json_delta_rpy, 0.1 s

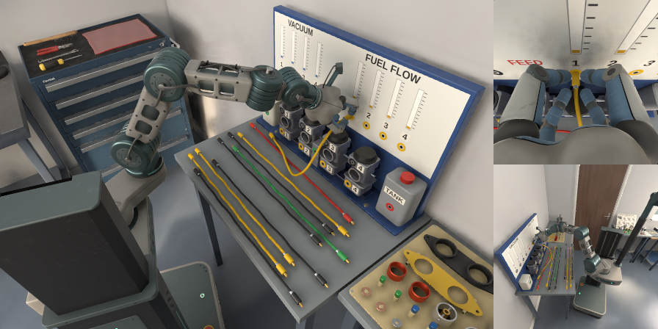R 99 -722 230, 24 -73 -64, -81 21 -54, 28, tips 0 -23 157, 23 0 158, 0 24 157, -24 0 157. Base. Camera -591 -282 800, 70 -14 -70, -26 -96 -7

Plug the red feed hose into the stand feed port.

{"arm": {"position": {"x": -5.0, "y": 16.7, "z": 8.0}, "rotation": {"roll": 0.7, "pitch": 0.4, "yaw": 1.3}}}
